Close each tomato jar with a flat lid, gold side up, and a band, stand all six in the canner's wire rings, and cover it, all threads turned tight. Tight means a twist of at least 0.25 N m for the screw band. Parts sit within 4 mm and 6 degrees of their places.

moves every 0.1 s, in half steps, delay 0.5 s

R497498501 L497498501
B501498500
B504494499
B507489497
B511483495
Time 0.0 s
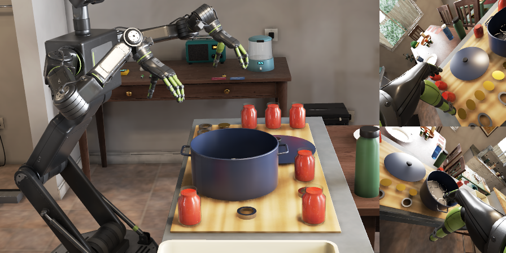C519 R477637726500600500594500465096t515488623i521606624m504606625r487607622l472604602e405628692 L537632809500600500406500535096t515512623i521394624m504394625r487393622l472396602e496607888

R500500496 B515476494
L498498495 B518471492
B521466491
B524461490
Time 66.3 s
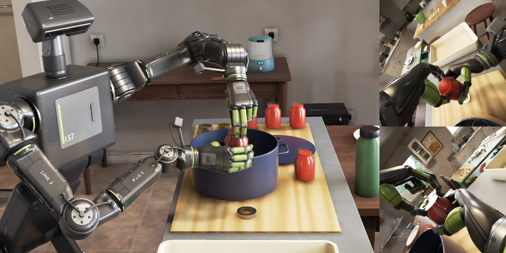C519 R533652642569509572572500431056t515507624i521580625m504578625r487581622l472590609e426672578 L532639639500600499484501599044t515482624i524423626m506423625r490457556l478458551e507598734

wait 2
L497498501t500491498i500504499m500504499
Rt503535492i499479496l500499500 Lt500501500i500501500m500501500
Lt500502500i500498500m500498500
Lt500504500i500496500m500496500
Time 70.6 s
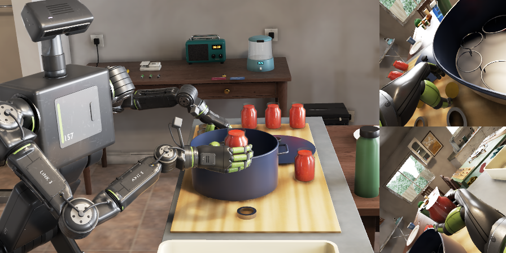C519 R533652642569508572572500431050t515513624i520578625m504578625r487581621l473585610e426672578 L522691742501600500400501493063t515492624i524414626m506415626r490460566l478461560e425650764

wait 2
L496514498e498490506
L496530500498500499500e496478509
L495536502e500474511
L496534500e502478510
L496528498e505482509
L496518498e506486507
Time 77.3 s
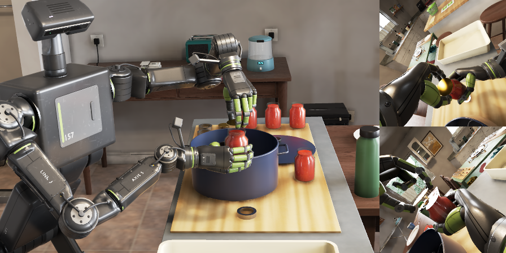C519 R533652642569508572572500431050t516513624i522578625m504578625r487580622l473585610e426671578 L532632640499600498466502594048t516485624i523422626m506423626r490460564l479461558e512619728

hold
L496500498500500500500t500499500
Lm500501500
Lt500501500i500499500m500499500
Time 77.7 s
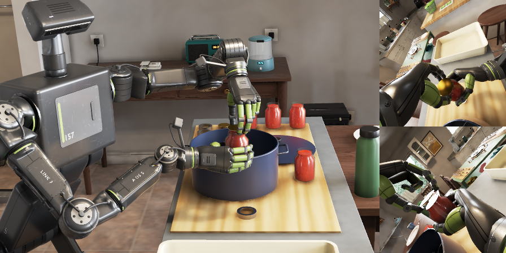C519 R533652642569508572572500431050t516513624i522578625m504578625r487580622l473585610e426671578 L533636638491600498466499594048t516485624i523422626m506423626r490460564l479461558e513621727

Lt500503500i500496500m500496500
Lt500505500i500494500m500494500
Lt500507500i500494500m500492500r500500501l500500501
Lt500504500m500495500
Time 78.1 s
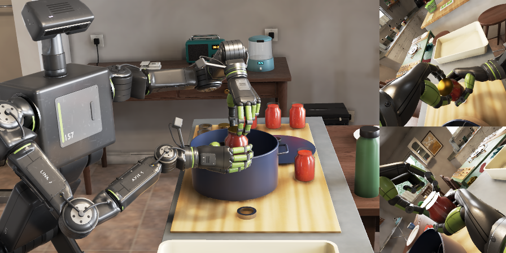C519 R533652642569508572572500431050t516513624i521578625m504578625r487580622l473585610e426671578 L533637638491600498465499594048t516485624i523422626m506423626r490460564l479461558e512621727

Lr500500501
hold
hold
L497474501
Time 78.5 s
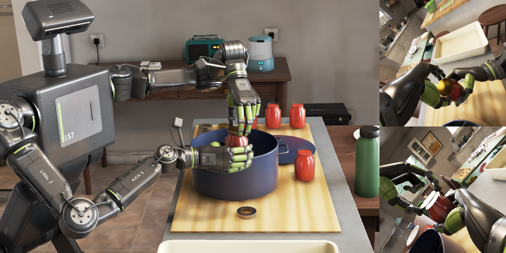C519 R533652642569508572572500431050t516513624i522578625m504578625r487580622l473585610e426671578 L533637638491600498465499594056t515489624i524417626m506418626r490460564l479461558e512621727

L497450501
L496442498
L496450498
L496470500
L496488500
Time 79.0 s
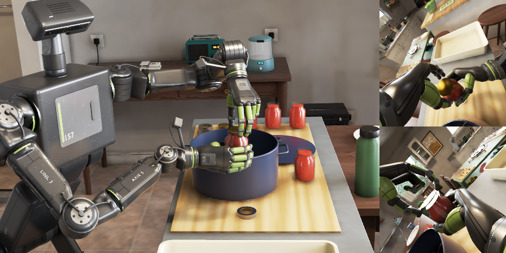C519 R533652642569508572572500431050t516513624i522578625m504578625r487580622l473585610e426671578 L533636638491600498465499594062t515492624i524415626m506415626r490460566l479461559e512621727

hold
hold
R476484494498498499500
R452476490498496499500
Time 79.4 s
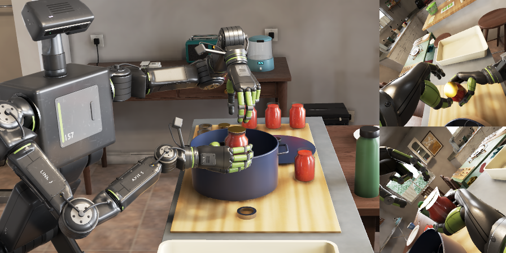C519 R533652642569508572572500431050t516513624i522578625m504578625r487580622l473585610e426671578 L533626638491600498465499594062t515492624i524415626m506415626r490460566l479461559e514618723

R421490482500494500500e458514452
R396514478500492500500e430524444 L496500498t500502500i500498500m500498500e498498504
R385528475500490500500t502534492i499481496r501494499e411526443 L498520499501492498500
R382530476500488500500e400520444 L502542501501482498500
R383534479498486499500e394514448 L504572502501470498500
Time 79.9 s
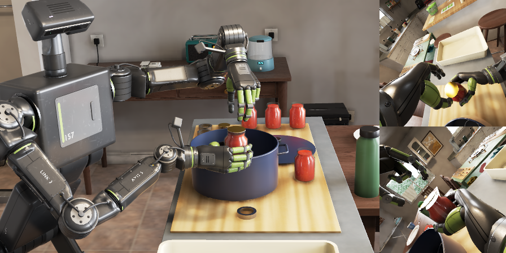C519 R532651642568508573573500432050t516513624i522578625m504578625r487580622l473585610e425671577 L533625638491600498465499594062t515492624i524415626m506415626r490460566l479461559e514618723

R384534477498486499500e386506451 L506588502500458496500
R382534476500486500500e377496456 L506600502502450496500
R382534476500488500500e372488463 L506604502502446496500
R384534477500488500500e371480471 L506606501502442494500
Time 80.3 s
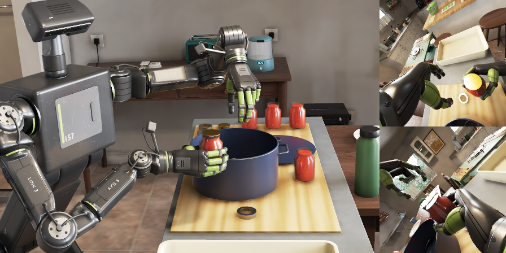C519 R512653637564508576576500435050t516513624i521578625m504578625r487580622l473585610e411676566 L533627638491600498463499593065t515493624i524413626m506413626r490460566l479461559e514618724

R392532478500488500500t502533493e375474482 L506606501502442494500
R414524483e398474494 L506604501503442497500
R439516489500494500500 L506604501503444497500
R467508495 L507600499503450497500
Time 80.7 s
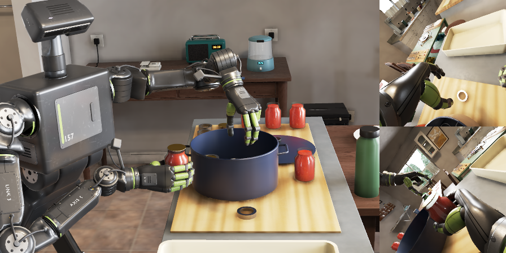C519 R487661632557509582582500443049t516513624i521578625m504578625r488580621l473585610e387678556 L535646639494600497438499579066t515493624i524413626m506413626r490460566l479461559e511623730

L504592500503456499500
L502572501501466498500
R499498502 L500550500501478498500
L497526501501490498500
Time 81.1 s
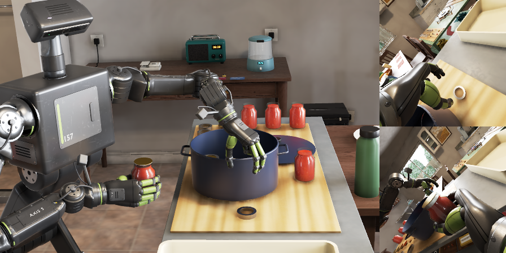C519 R465667627551509585586500448049t516513624i521578625m504578625r488580621l473585610e361673552 L537669639498600498411499546066t515493624i524413626m506413626r490460566l479461559e511631728

R497498501498500499500 L497506501
L498496499500500500500
hold
hold
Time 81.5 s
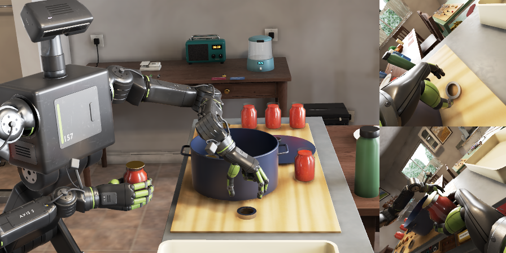C519 R461669626550508586587500450049t516513624i521578625m504578625r488580621l473585610e356671552 L538689639499600499401500515066t515493624i524413626m506413626r490460566l479461559e511641720

hold
hold
hold
L497512501
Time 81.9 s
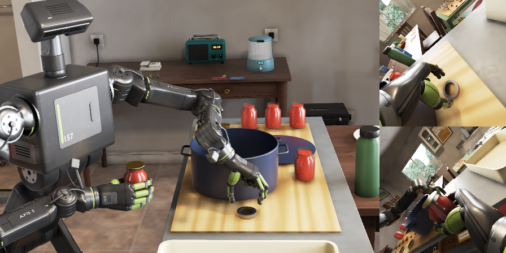C519 R461669627550509586587499450049t516513624i521578625m504578625r488580621l473585610e356672552 L538693639500600500401500510066t515493624i524413626m506413626r490460566l479461559e511643719

L498528504
L498536504
L497534501e499506497
L497524501
L497514501
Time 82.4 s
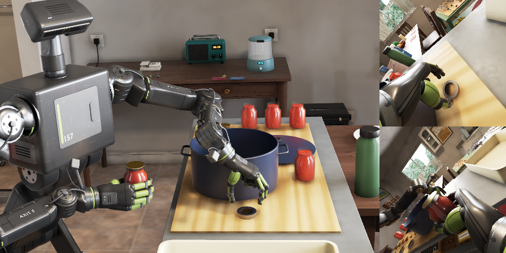C519 R461669627550509586587499450049t516513624i521578625m504578625r488580621l473585610e356672552 L538693639500600500401500510066t515493624i524413626m506413626r490460566l479461559e511643719

R496496500 L497506501
hold
hold
Lt500493500i500505500m500506500
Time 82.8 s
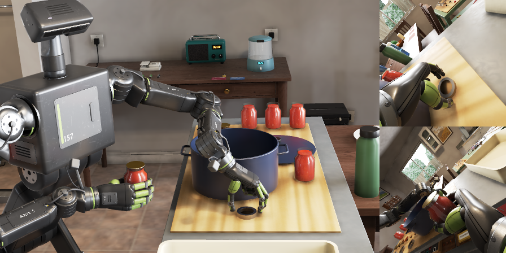C519 R461669627550509586587499450049t516513624i521578625m504578625r488580621l473585610e356672552 L538701639500600500401500510066t515493624i524413626m506413626r490460566l479461559e510645719

Lt500489500i500511500m500511500
Lt500498500i500499500m500501500
Lt500492500i500502500m500503499r500500499l500500499
Lt501481498i499506499m500507498r500500497l500500498
Lt502471494i499514498m499514496l501500497
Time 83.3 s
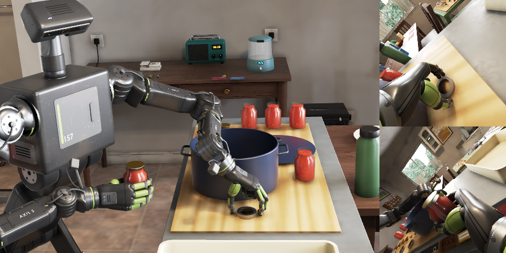C519 R461669627550509586587499450049t516513624i521578625m504578625r488580621l473585610e356672552 L538702639500600500401500510066t515493624i524413626m506413626r490460566l479461559e510646719

Lr500500497
Lt502471493i499516498m500516496r500500497l501499497
hold
Lm500516497r500500497l500500498
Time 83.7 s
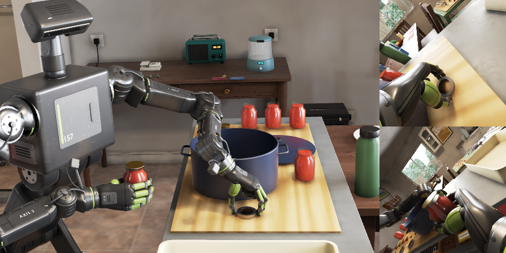C519 R461669627550509586587499450049t516513624i521578625m504578625r488580621l473585610e356672552 L538702639500600500401500510056t515488624i524417626m507417626r490460565l479461559e510646719

Lt501472493r500499497l500500498
L497496501
L497480501501498498500t501473494i499514498m500515497r500499498l500499498
L497460501501494498500
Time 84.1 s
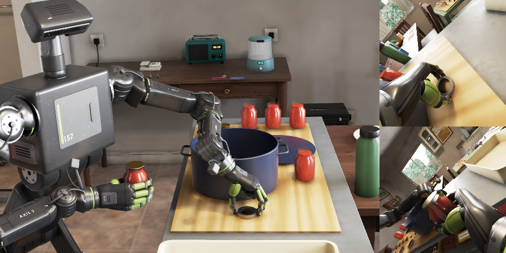C519 R461669627550509586587499450049t516513624i521578625m504578625r488580621l473585610e356672552 L538702639500600500401500510051t516484624i524418625m506419625r490460562l479461556e510646719

L498436499500482500500t501474495m500514497r499499499
R502496501 L496414500500466500500t501475495i499513499r499499499l500499499
R524492504500502500500 L492398499500452500500t501476495i499512499m500513497
R549488508500504500500 L490392498500444500500r500499499e527466437
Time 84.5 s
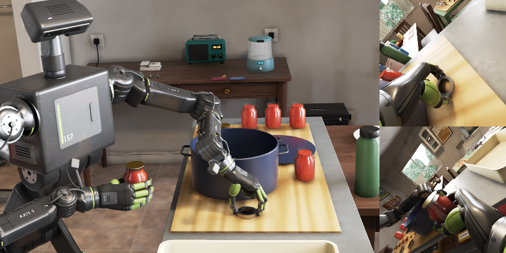C519 R461669627550509586587499450049t516513624i521578625m504578625r488580621l473585610e356672552 L538702640500600500401500510051t516485624i524419625m506419625r490459558l479460553e510645719

R561486511498506499500 L491408496502448501500e532432440
R561486509498506499500 L492426499502456501500e532392455
R559484510498506499500t501532493i500482497 L493434501502460501500e525376467
R564482512498508499500 L492428503502458501500
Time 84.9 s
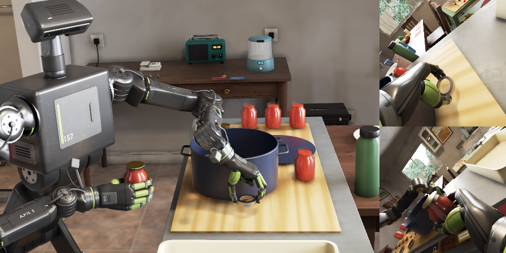C519 R461669627550509586587499450049t516513624i521578625m504578625r488580621l473585610e356672552 L538690640500600500400500496051t515485624i524419625m507419625r490458557l478459552e512643716

R579480514501510498500 L490414502500450500500e500364459
R593478516499510497500 L489404500500444500500e486352455
R602474515499512497500 L489394500500438500500e471354455
R609472516499514497500 L487388499500436500500e459366454
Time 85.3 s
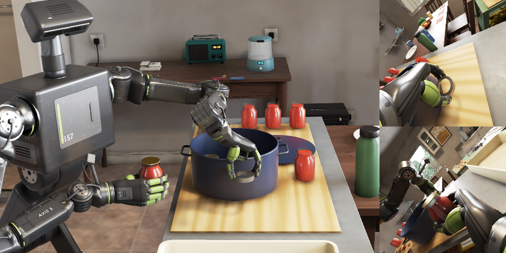C519 R474667629553509584585499447049t516513624i521578625m504578625r488580621l473585610e370676553 L536671639500600500408500460052t515485624i524419625m507419625r490458556l478458551e518629704

R613464515499514497500 L486386498500440500500e448376458
R611460515498514499500 L486396498500450500500e442394462
R604458516498512499500 L487424499500466500500e453428472
R596462519499510497500 L489454500500480500500e469458480
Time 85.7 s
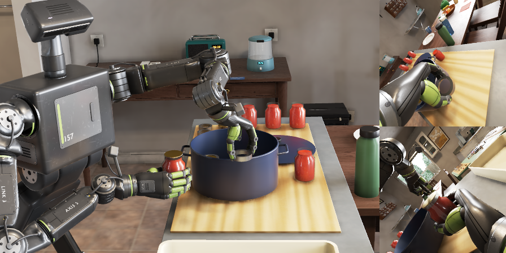C519 R491663632558508581581498442049t515513624i521577625m504578625r488580621l473585610e388679558 L535654639500600500428500430052t515485624i524419625m507419625r490458556l478458551e519601696

R576472526 L494478499
R551486528500504500500e549476532 Lt502475495i498512498m499513497r500499500
R523494516t503533493m501489497e528482512
hold
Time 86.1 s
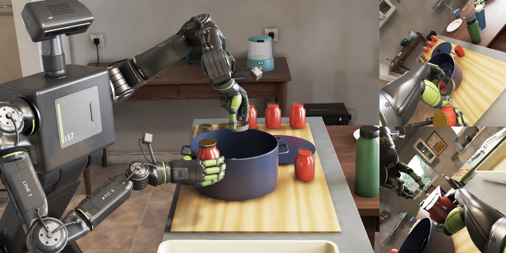C519 R516657636565508575576496435049t515513624i521577625m504578625r488580621l473585610e411678569 L533631639501600500464500407052t515485624i524419625m507419625r490458556l478458551e508574688

R494496498
hold
hold
hold
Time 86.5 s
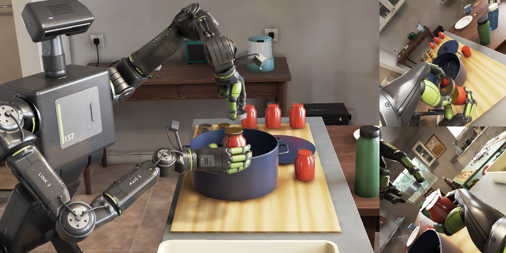C519 R533652641569507572573495432049t515513624i521577625m504578625r488580621l473585610e425673578 L532625639501600500473500404051t515485624i524419625m507419625r490458556l478458551e504568686

hold
hold
hold
L498508495504500510500e503506484
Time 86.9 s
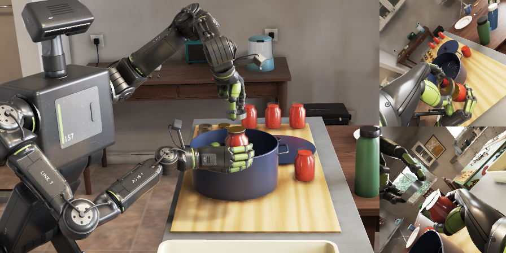C519 R534652642569507572572495431049t515513624i521577625m504577625r488580621l473585610e426672578 L531625638501600500473500404051t516485624i523419625m506419625r490457556l478458551e504568686

L501522492507500520500e503512468
L505530489510500524500e503514462
L504528491508500523500e503514462
Rt504533493i499482497r500494499 L501522494506500516500e503514473
L498516499503500508500e504514486
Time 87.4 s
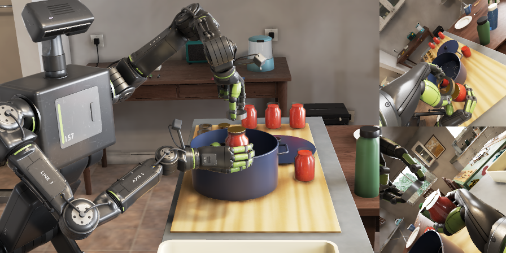C519 R534652642569507572572495431049t515513624i521577625m504577625r488580621l473585610e426672578 L532625639501600500473500404051t516485624i523419625m506419625r490457556l478458551e504569686

L492508503
L488502503499500497500
L488500503495500487500
L488502502492500477500
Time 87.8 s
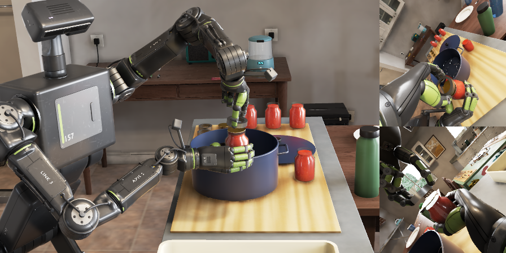C519 R534652642569507572572495431049t515513624i521577625m504577625r488580621l473585610e426672578 L532631637484599505473501404051t516485624i523419625m506419625r490457556l478458551e505571679

L490506502492500473500t500474494i499513499
L493510501495500476500
L496506500497500488500
L496500500499508497500
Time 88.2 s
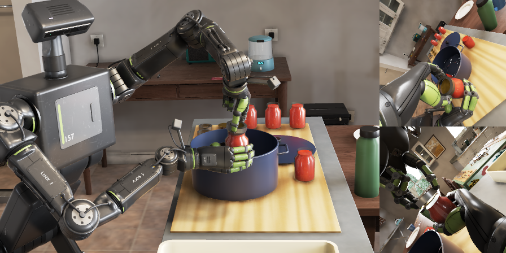C519 R534652642569507572572495431049t516513624i520577625m504577625r487580621l473585610e426672578 L532634637481598506473501404051t516485624i523419625m506419625r490457556l478458551e505572678

L496500500500542500500
L496500500500580500500e498486547
L495498502500600500500
L495498502502604501500
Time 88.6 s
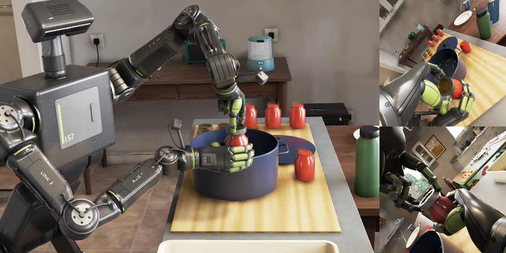C519 R534652642569507572572495431049t516513624i520577625m504577625r487580621l473585610e426672578 L531636637499600501473501404051t516485624i524419625m506419625r490457556l478458551e504569682

L496500500501604503500e516528590
L496500498501604503500
L496500498500602500500
L494500499500602500500
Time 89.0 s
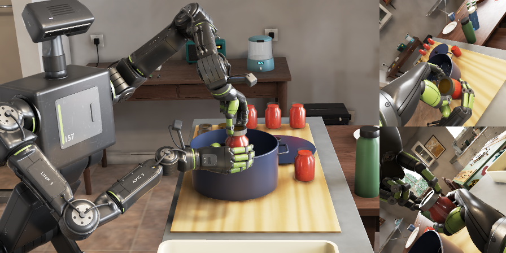C519 R534652642569507572572495431049t515513624i520577625m504577625r487580621l473585610e426672579 L531636637500600501445501416051t516485624i524419625m506419625r490457556l478458551e503567687

L494500499501602503500
L496500500501604503500e496564587
L496500500499598502500t499475495
L496500500499592502500
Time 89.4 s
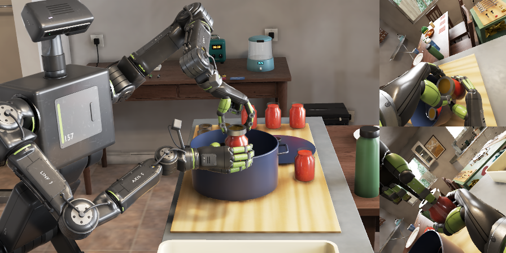C519 R534652642569507572572495431049t516513624i520577625m504577625r487580621l473585610e426672578 L531636637500600501402500479051t516485624i523419625m506419625r490457556l478458551e505571706

L496500498501590503500
L498500499500590500500e511548511
L498500499500592500500e522558494
L497500501499596502500t503474494m501514497
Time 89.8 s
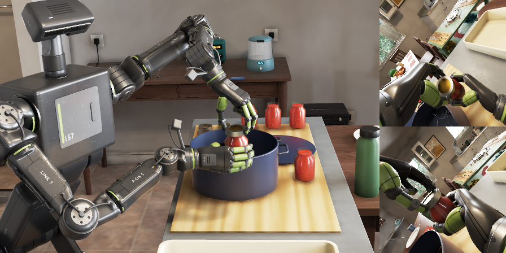C519 R534652642569507572572495431049t516513624i520577625m504577625r487580621l473585610e426672578 L531636637501600501415500552051t516485624i523418625m506419625r490457556l478458551e506583726

L497500501499600502500
L496500500500604500500
L494498498500588500500
L493498497499550502500
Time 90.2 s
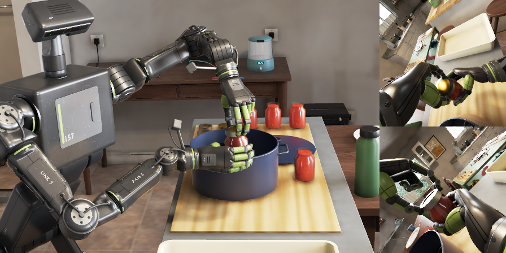C519 R534652642569507572572495431049t515513624i520577625m504577625r487580621l473585610e426672578 L531636637501600501466499594051t513485624i523419625m506419625r490457556l478458551e506594733

hold
hold
Lt503476496i499510499m500511498
Lt501490499i499504499m500505499
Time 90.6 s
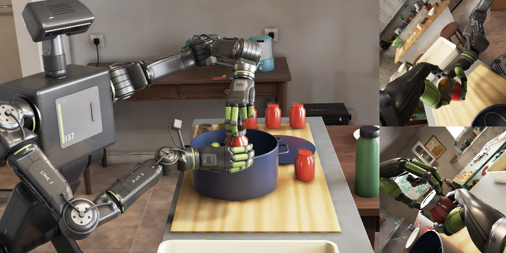C519 R534652642569507572572494431049t515513624i520577625m504577625r487580621l473585610e426672578 L531637638501600501528499596051t514485624i524419625m506419625r490457556l478458551e512600725

Lt500501500i500499500m500499500
Lt500503500i500497500m500497500
Lt500504500i500495500m500495500
Lt501506500i500494500m500494500r500502503l500501501
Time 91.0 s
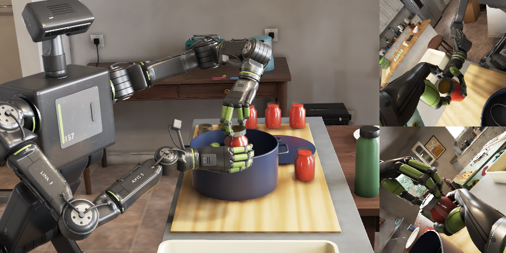C519 R534652642569507572572494431049t515513624i520577625m504577625r487580621l473585610e426672578 L531636638500600500556500583051t514486624i524420626m507420625r490457556l478458551e514601720

Li500497500m500497500r500503504l501502505
Lt501502500r500502506l500501504
L498498499500498500500r500500504l500501503
L498498499501466498500t501499500r500500503l500500502
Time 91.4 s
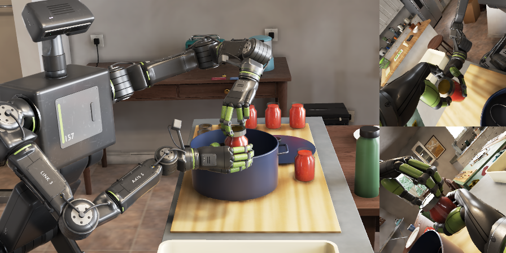C519 R534652642569507572572495431049t515513624i520577625m504577625r487580621l473585610e426672578 L531636638500600500556500583055t513488624i523419625m506419625r490457556l478458551e514601720

L497498501501424498500r500500502e477496553
Rt502533493i501482497m500490498r501494499 L495496502499404497500r500500502l501500502
L493494501499404497500r500500502
L494496498498408499500r500500502l500500502e480488531
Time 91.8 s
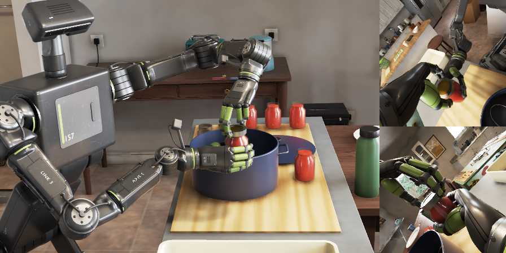C519 R534652642569507572572495431049t516513624i520577625m504577625r487580621l473585610e426672578 L531637638500600500556500583066t514494624i523413625m506413625r490460560l478460555e514601720

L497498497498408499500
L497498497498408499500
L496496498498408499500
L496496498500406500500l501501501e508460462
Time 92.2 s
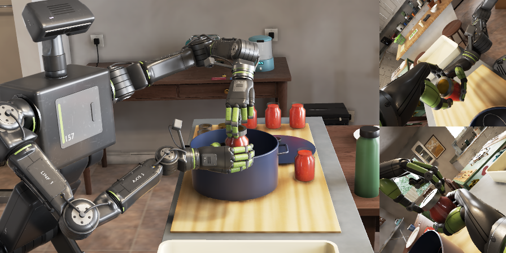C519 R534652642569507572572495431049t516513624i520577625m504577625r487580621l473585610e426672578 L531637638501600501514499599065t515493624i523413625m506413625r490460564l478460557e510600729

L496496498501400498500
L499496497499396497500
L499498497499396497500e512448411
L498498499500396500500
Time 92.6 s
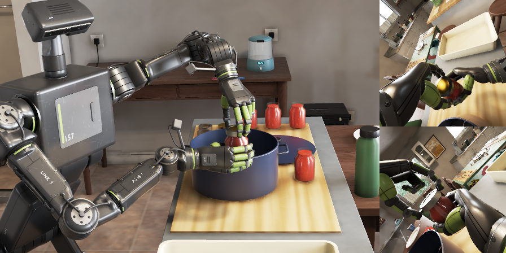C519 R534652642569507572572495431049t516513624i521577625m504577625r488580621l473585610e426672578 L531637638501600501449500586065t515493624i523413625m506413625r490460566l478460559e507597733

L498496499500396500500
L496498500500396500500e495460400
L496498500501396498500e482452403
L497496501501396498500e479460411
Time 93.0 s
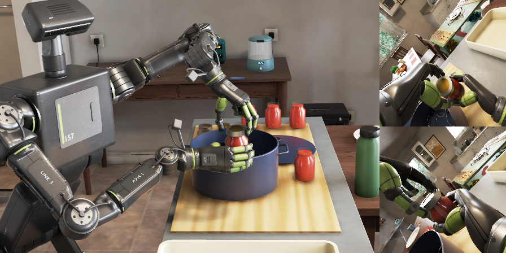C519 R534652642569507572572495431049t516513624i521577625m504577625r488580621l473585610e426672578 L531637637501600500405500530065t515493624i523413625m506413625r490460566l479461560e510588721

L498498499500396500500e484480419
L498496499500406500500e485486433
Rt502532493i500483497r500494499 L498498499501444498500
L496496500501480498500
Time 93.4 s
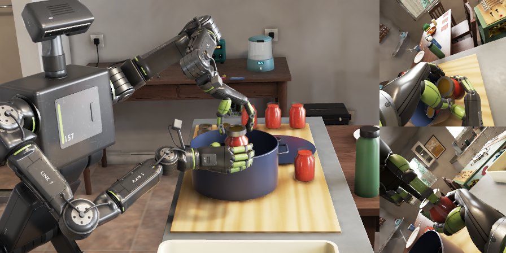C519 R534652642569507572572495431049t516513624i521577625m504577625r488580621l473585610e426672578 L531637637500600500410500456065t515493624i523413625m506413625r490460566l479461560e510578701

hold
hold
Lt500491500i500507500m500507500
Lt500487500i500512500m500512500
